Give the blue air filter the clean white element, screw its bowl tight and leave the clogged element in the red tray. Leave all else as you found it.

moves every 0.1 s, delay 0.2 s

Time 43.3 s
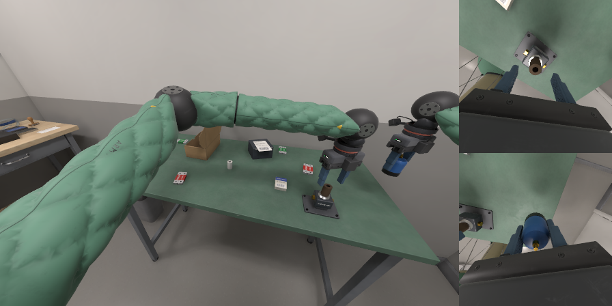C531 R649582361500600500598500519046e692572252 L590592352500600500599500515059e463525352 E491531

L499512498
R499497498
hold
L499498499501500500460
L499498499500500500460
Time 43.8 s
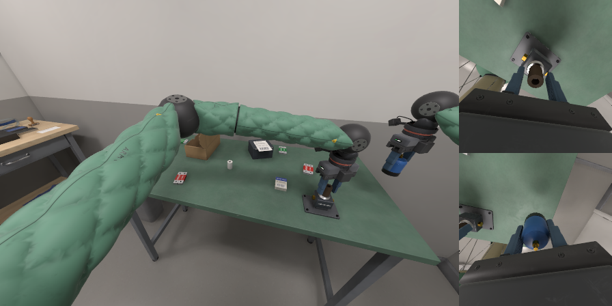C531 R649582361500600500598500519046e692572252 L590602351500600500599500515044e464529352 E491531

L500498499500500500460
L500499499500500500468
hold
hold
hold
hold
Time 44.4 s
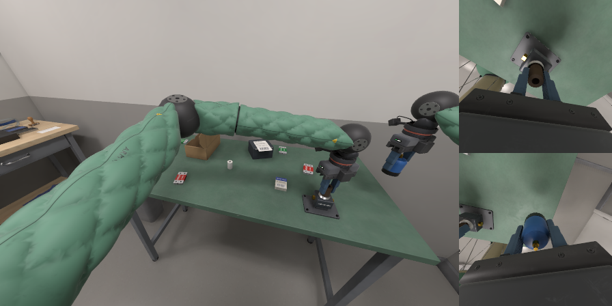C531 R649582361500600500598500519046e692572252 L590601351500600500599500515027e464529352 E491531

L499488499
L499477499
L497466499
L491462501
L473472505500497499500
L455487509500495500500e463492503
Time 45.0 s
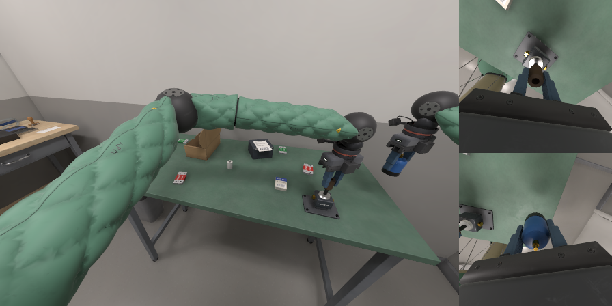C531 R649582361500600500598500519046e692572252 L589589352500600500599500515027e462523351 E491531

L446496511500494500500
L446498511500494500500
L446499511500494500500
L447500511500495501500
L447500511500494501500
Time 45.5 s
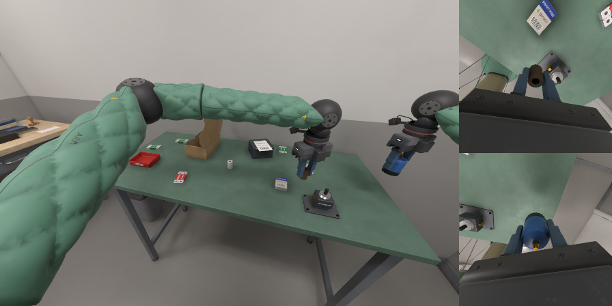C531 R649581361500600500598500519046e692571252 L565586357501600501597499524027e441519352 E491531

L448499510499494500500
L446499511499495500500e455503494
L446499511500495501500
L447499511500494501500
L447500511500494500500
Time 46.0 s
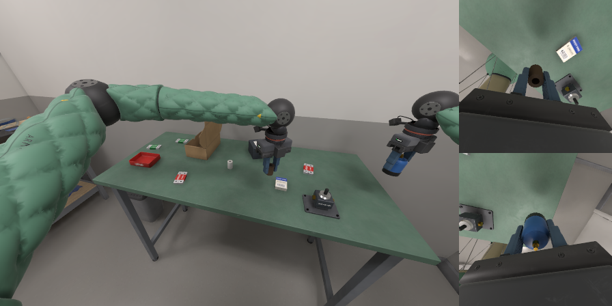C531 R650581361500600500598500519046e692572252 L536586364501600500594499534027e413520350 E491531

L446499511500494500500
L446499511500495500500e459503485
L447499511500495501500
L446499511500494501500
L446500512500494500500
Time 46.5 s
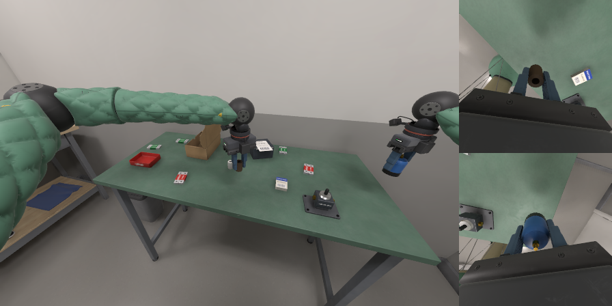C531 R650582361500600500598500519046e693572251 L505587372500600500589500545027e382521340 E491531

L448499512500495500500
L449499513500494500500e469504481
L448499515500494500500e470504480
L449499516500495501500e472506481
L449500517500494501500e475507482
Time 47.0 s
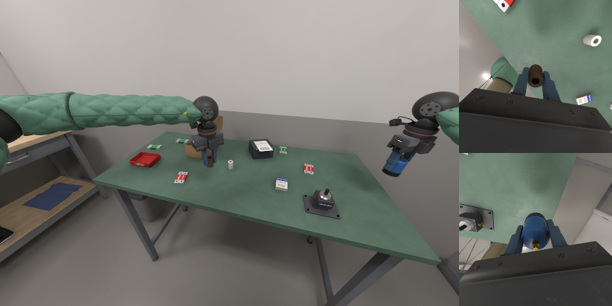C531 R650582361500600500598500519046e693572252 L479587379501600500584499554027e364524330 E491531

L450500519500494500500e478506483
L449500521500494500500
L449500521501494500500
L451501522501495501500
L451501524500495501500
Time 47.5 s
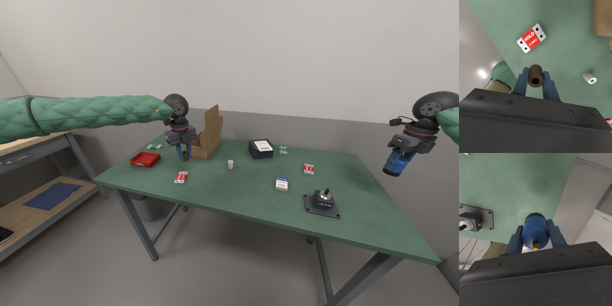C531 R651581361500600500598500519046e693572252 L451588390501600500578500563027e348526318 E491531

L453500525500494500500e492505493
L454500526501494500500e494505495
L454500527501495500500e496505497
L455501527500495500500
L454501528500494501500
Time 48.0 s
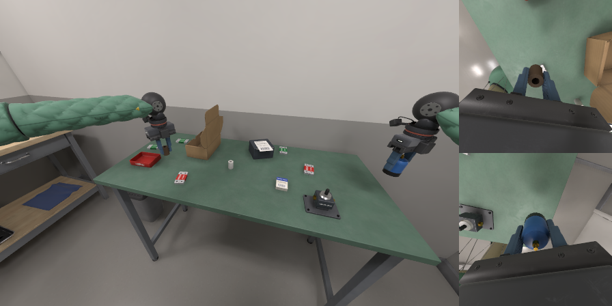C531 R651582361500600500598500519046e693572251 L423589406501600500570500571027e339530310 E491531

L454501528501494501500
L455501527501495500500
L453501528501494500500
L455503527501494500500e508505511
L459512525500495501500e509508511
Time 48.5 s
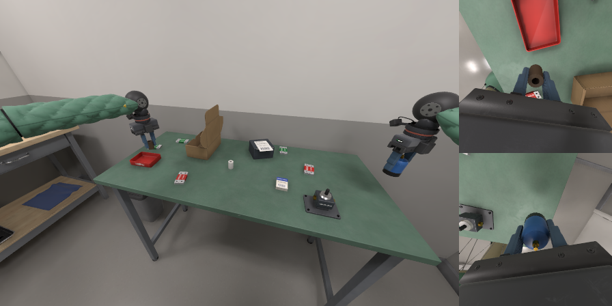C531 R651582361500600500598500519046e693572251 L400590420501600500563500577027e338533309 E491531

L466523521500496501500e510512513
L479528512
L491526504501499500500
L498514500
hold
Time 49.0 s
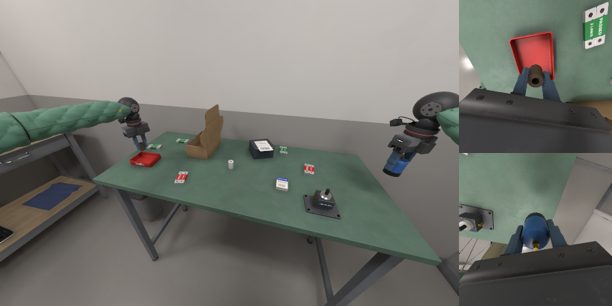C531 R651581361500600500598500519046e694572251 L383601431500600499557501582027e340537312 E491531

hold
hold
L500513499
L500526499
L499529499
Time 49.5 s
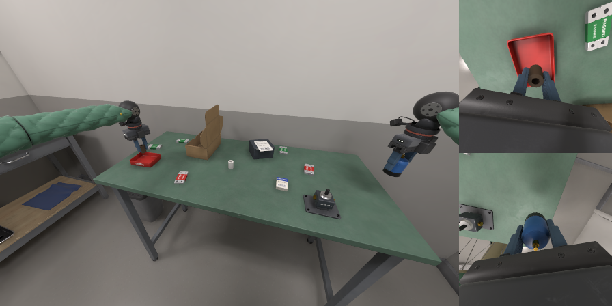C531 R651581361500600500598500519046e693573251 L383604432500600500557500582027e340539312 E491531

L499524499
L499517498
L499509498
hold
L500500499
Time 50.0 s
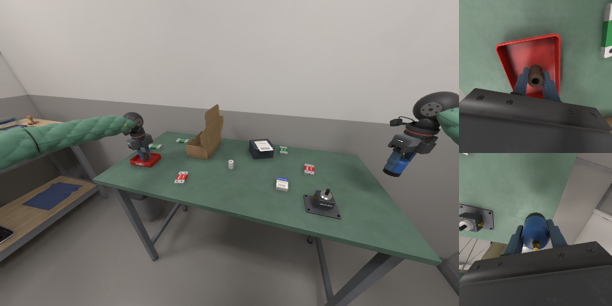C531 R651581361500600500598500519046e694572251 L383618431500600500557500582027e340545312 E491531

hold
hold
L499500499500500500521
hold
hold
hold
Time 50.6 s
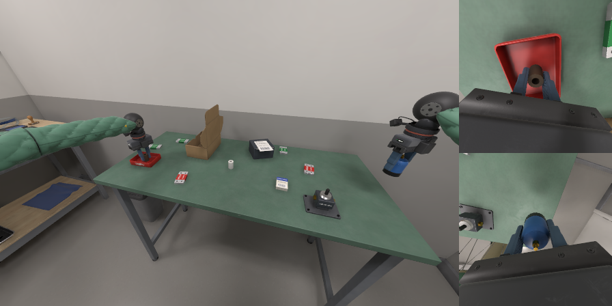C531 R651581361500600500598500519046e693572251 L383618432500600500557500582035e340546313 E491531

L499495498
L499482498
L500468498e505487504
L504457496e505482503
L509452493500500500503e504482501
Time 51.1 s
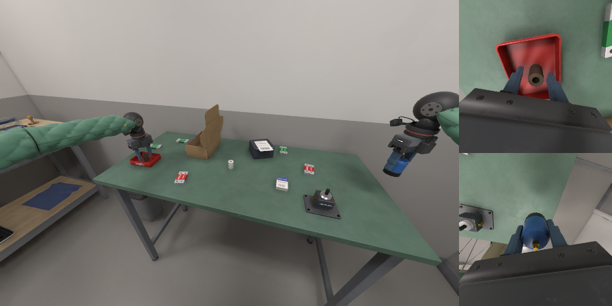C531 R651581361500600500598500519046e694572251 L383615431500600500557500582048e340544312 E491531

L521461484500502500500e503485501
L532474476500503500500
L538487471500504500500
L541494469500504499500
L542497469500504499500
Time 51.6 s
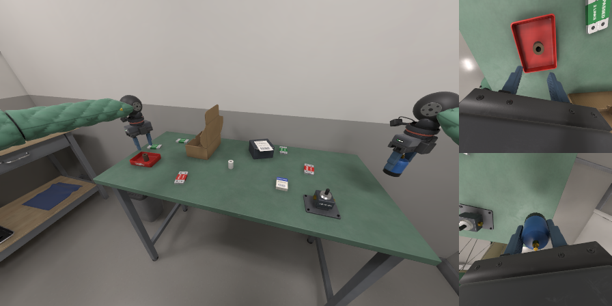C531 R651581361500600500598500519046e693572251 L394594424500600501559500580051e338534309 E491531

L541497470499503500504e505496505
L542497469499503500500e507495507
L543497469500504499500e507496507
L542497468500504499500
L541497469499504500503
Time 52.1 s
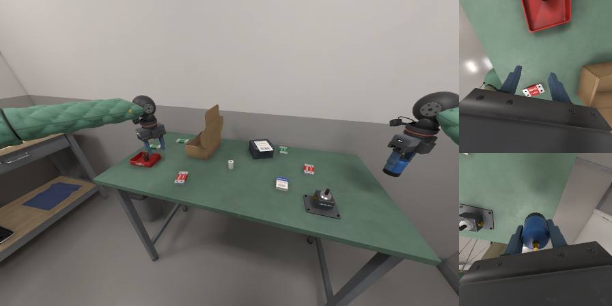C531 R651581361500600500598500519046e694572251 L415593409499600500564500577055e338532308 E491531

L541497470499504500500
L543497471500503499500
L544497474500503499500
L546497478500504500504e521494521
L549497484500504500500e529493527
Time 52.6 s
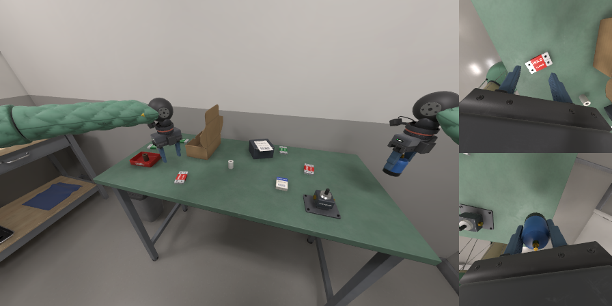C531 R651581361500600500598500519046e693572252 L442592391500600501570500571058e343529313 E491531

L550497492499504500500e533496530
L550499499499504499500e538498532
L550498506500504499503
L548498511500504500500
L547499514500504500500
